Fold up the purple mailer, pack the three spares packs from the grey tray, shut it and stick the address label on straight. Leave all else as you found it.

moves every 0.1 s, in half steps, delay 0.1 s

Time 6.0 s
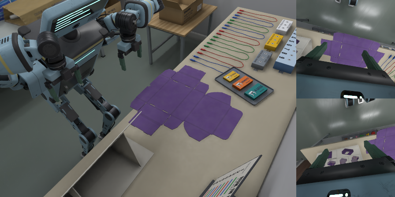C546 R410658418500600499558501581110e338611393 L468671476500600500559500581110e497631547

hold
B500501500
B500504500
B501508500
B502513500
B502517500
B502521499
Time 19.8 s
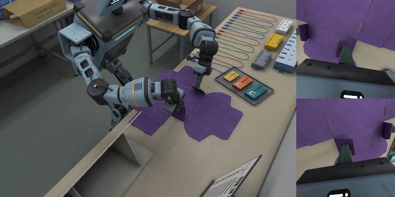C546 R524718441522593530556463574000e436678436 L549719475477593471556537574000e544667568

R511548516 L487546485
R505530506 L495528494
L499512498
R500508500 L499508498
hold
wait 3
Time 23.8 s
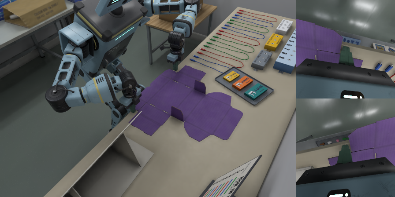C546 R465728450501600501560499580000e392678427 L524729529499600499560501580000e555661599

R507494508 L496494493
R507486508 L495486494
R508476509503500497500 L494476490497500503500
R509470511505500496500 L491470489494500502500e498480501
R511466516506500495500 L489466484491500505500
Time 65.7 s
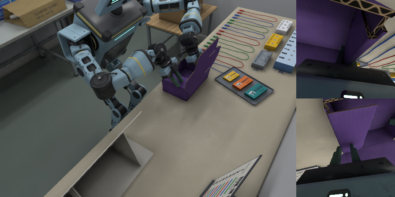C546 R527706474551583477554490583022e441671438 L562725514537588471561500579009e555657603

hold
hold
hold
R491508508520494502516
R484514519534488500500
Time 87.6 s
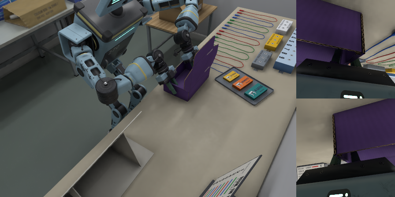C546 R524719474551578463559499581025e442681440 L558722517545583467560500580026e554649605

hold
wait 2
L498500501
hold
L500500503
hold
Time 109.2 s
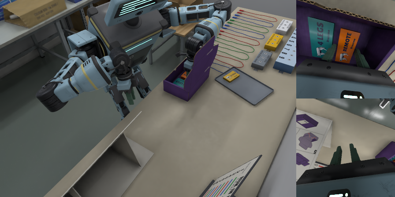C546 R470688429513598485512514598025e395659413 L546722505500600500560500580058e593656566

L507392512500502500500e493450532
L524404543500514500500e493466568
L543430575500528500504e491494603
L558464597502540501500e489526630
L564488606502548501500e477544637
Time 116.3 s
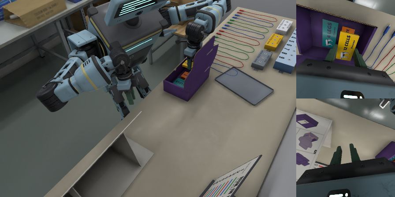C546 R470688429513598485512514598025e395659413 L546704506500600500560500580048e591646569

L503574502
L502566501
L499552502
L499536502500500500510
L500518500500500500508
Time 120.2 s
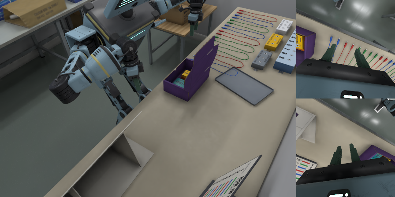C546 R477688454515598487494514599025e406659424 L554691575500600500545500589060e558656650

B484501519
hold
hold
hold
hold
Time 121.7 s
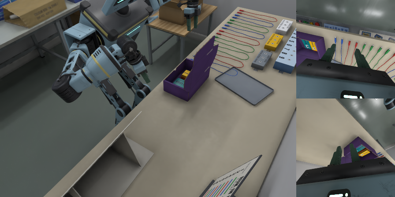C546 R488684461535593509470502595032e404664428 L556689575501595470571520567060e545659666

R572476485523472469500 L570488401451560487500e525494465
R570478486523472469500 L569488399451560487500e533496455
R570478486525472470500 L571486400451558487500
R569476484525472470500 L569490399454558487500
R567478486523472472500e549524507 L565490405455556489500
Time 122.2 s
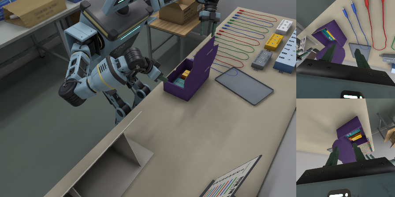C546 R507678457552576540445494583043e410670428 L574686549483575436596528508060e553658654

R563480487519474473500e553518509 L559490410457554490500
R555480489517478477500 L550494418461546489500
R544486493515482481500 L538500429468538491500
R540486494514484482500 L531500438472534493500
R537486491512486484500 L528502441475530493500
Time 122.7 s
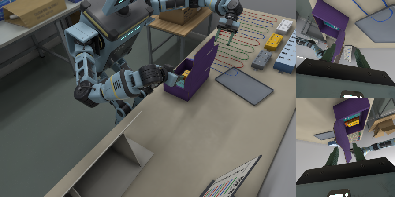C546 R523672453554554564426495567043e425676430 L589684526457553427589513457060e564665626

R536488492509490489500 L522508443482522495500
R529490496505494493500 L513512451489514496500e495518413
R516494500502496496500 L505506472
hold
L501498501
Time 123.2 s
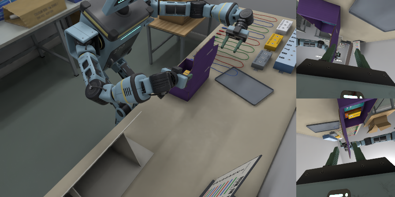C546 R531669451553544573420497560043e435676434 L593686513445544429580502440060e564669602

L501500501500500500500
hold
hold
hold
R525516534 L490502482
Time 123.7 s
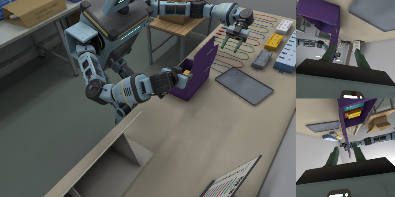C546 R531669452553544573420498560043e435676434 L593686513445544429580502440060e564669602

R547532565501502501500 L481502466501500501500
R553540576e530520516 L485502474
R543536561e526516514 L495500491
R531526544e521510511 L500500500
R521518530
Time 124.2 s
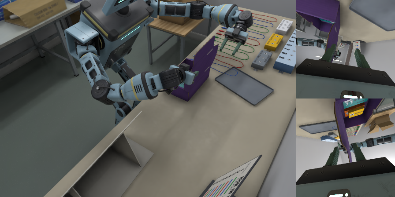C546 R541676465553544573420497560043e441680437 L591686509445544429580503440060e564670600

R510508515
hold
hold
R499500499500500500460
R499500499500500500460
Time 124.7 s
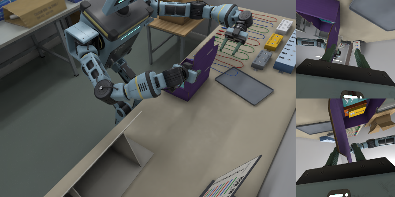C546 R543679469553544573420497560043e443681438 L591686509445544429580503440060e564670600

R500500500500500500466
R500500500
hold
hold
L496500501
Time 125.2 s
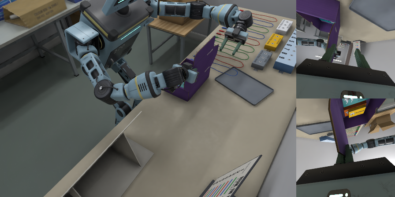C546 R543679469553544573420497560002e443681438 L591686509445544429580503440060e564670600

L480502510
L459504520
L452502524
L452500518
L453500507e499500541
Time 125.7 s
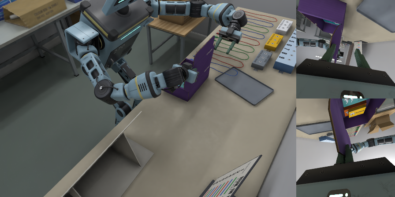C546 R543679469552544573419497559002e443681438 L583687513445544429580503440060e565672610

L452500494
L453500483
L456500475
L459500469
L463500464500500500496
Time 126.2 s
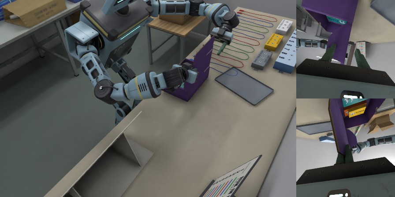C546 R543679469552544573420497559002e443681438 L571686510445544429580503440060e564673617

L464500462e501496483
L470500463500500500485e501494480
L480500465e500496479
L488500468500498500486
L497500476
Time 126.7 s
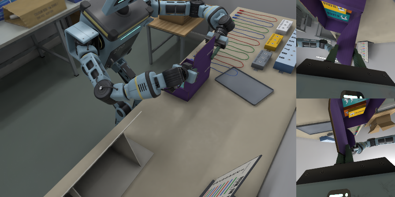C546 R543679469553544573420497560002e442681438 L563686501444544429580503440038e565672612

L503500482500500500490
L505500488500500500486
L505500493
hold
hold
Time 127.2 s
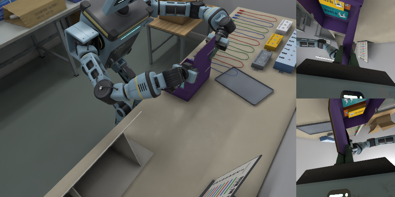C546 R543679469553544573420497560002e442681438 L563686497445544429580504440017e565672607

L500500500500500500497
L500500500500500500490
L500500500500500500493
L500500500500498500495
hold
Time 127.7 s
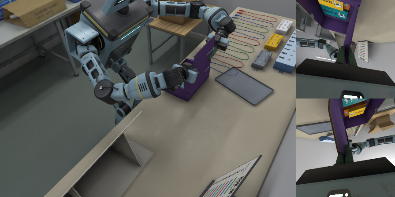C546 R543679469552544573420497560002e443681438 L563686497444544430579503439009e565672607

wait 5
L501500499
L503500497
L503500497500498500500
hold
hold
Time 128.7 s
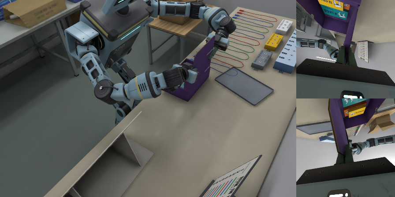C546 R543679469553544573420497560002e443681438 L563686497444544430579503439009e565672607

R499498496500500500528
R494494490500500500540
R479482468500500500540
R464470447500500500539
R465464430
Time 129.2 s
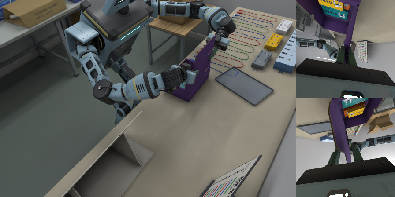C546 R540676464553544573420497560042e441681437 L563686497445544429580503440008e565672607

R477472422
R506502425
R532536434
R538566461
R526578490e519518513
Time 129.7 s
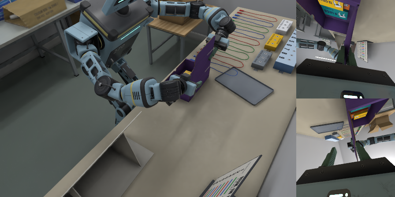C546 R540677446552543573420497560060e444676438 L563686497445544429580503440008e565672607

R500570516
R482558534
R469504541
R466498543
R479498545
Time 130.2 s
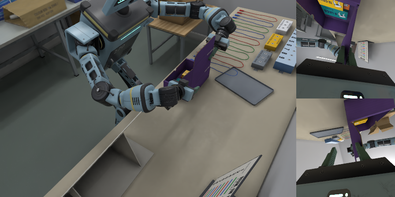C546 R537686452553544573420497560059e440683437 L563687497444544430579503439008e565673607

R491500548
R503500548
R511500549
R517500549
R521500548500500500496
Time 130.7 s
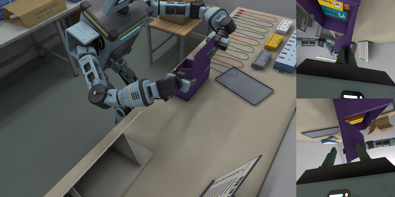C546 R536686464553544573420497560060e435686436 L563687497444544430579503439008e565673607

R526500544e521496508
R527500540500500500485e521494508
R528498531
R526502523500500500486
R522500510
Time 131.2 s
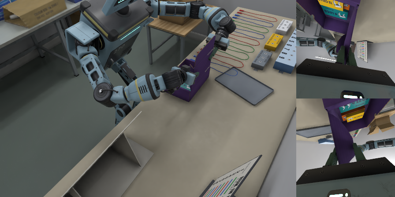C546 R543686474552544573420497560038e441686438 L563687497445544429580503440008e565673607

R518502505500500500485
R513500499
R507500499500502500497
hold
hold
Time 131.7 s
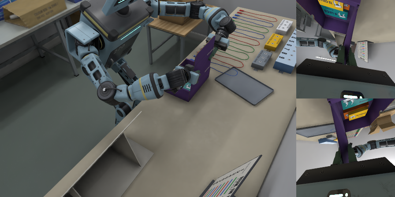C546 R547686475553544573420497560015e444685440 L563687497445544429580503440008e565673607

R500500500500500500493
R500500500500500500493
R501500499500502500495
R501500499500502500495
R501500499500502500495
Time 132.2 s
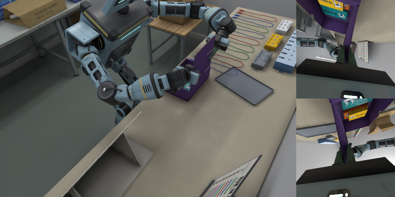C546 R546686475552544574419496559009e445685440 L563687497444544430579503439008e565673607

hold
hold
R490500506490504485500 L490500506488498487500
R476502516478504469500 L478504517476498470500
R463510525466504453500 L463510527465498454500e495514588
R457518530457502442500 L457520533457498442500e490518597
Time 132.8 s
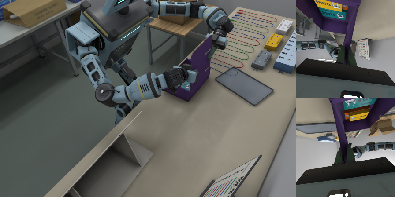C546 R544686477556544570420510559009e440688438 L561687499449544426579490439009e565674612

R454530533452502433500 L454532535450498435500e483528598
R454540533450502432500 L454540535449498433500
R463540527458502441500e425540500 L461540529456500441500
R473534518467500454510 L473536521466500455500
R481522503482500473509 L487522509480500475500
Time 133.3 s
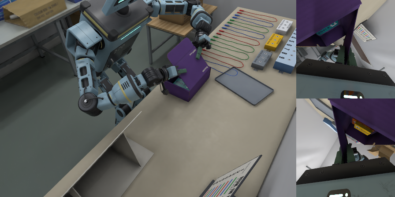C546 R533694485579531553445573540009e418699435 L550694507472530409554427459009e560681635

R484512490495502491517
R477506475
R467506463501500501518
R458504446
R454500436
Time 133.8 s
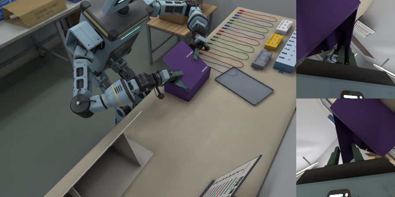C546 R526697481583526550454582534038e408700435 L548696508475525407545418466008e559683638

R459486435
R468468446501500501500
R483448469498506515500 L499502501
R496434493495514531500e519422473
R504422510493518541540
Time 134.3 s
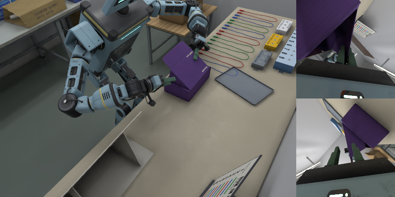C546 R517691467582530549451580535038e398694433 L548697508475526407545418465008e559683638

R507414523493522546540
R517412541493524549540 L500502500
R538438570493524552538
R559472597492524555500e671406536
R568496611491526556500e677404565
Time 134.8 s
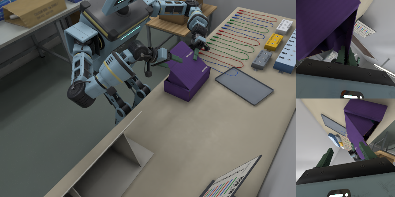C546 R521671476570565531429556542089e421671429 L548697508475526407545418465008e559684637

R570508612490526555500e666414588
R565516613491526553500e655426612 Le500502500
R560520607493522549500e634444624
R548518591494514532500e590466602
R534516566498506513500
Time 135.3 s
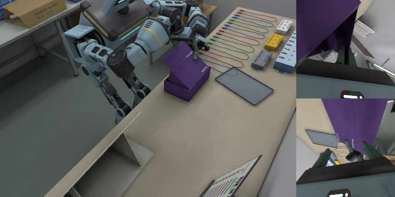C546 R539673505534593513421521557098e464650454 L548697508475525407545418465008e559683637

R516508534500502503500
hold
hold
hold
R490518509
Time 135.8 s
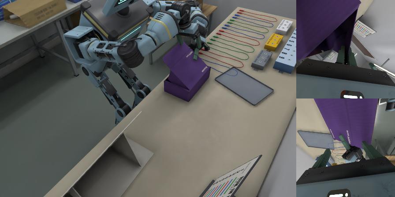C546 R543675514528595510421517559098e471649463 L548697508475526407545418465008e559684637

R481536517 L501504501
R484546515
R491550508
R501552499
R510554491
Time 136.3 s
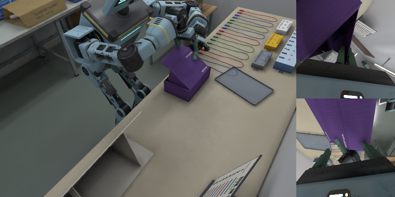C546 R540683517529595511421517559098e471653461 L548697509475525407544417466009e559684638

R521546484497500497500
R527538479496500496500
R530524476492500491500
R530514476489500488500
R525508480490502485500 L494504502497502500500
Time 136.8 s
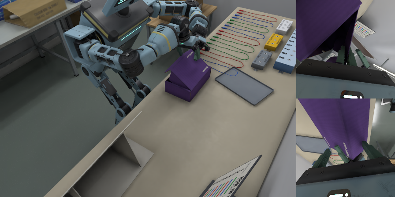C546 R544693514530595510421519558099e471659460 L549697508476525406545418466009e559684638

R518510484491500487500e493496493 L491508505495502494500
R509514492492500488500 L488514505489502488500
R502520496491500490500 L485520508487502482500
R496530501 L484528509482502476500
R491536505500500500500 L484530509480504475500
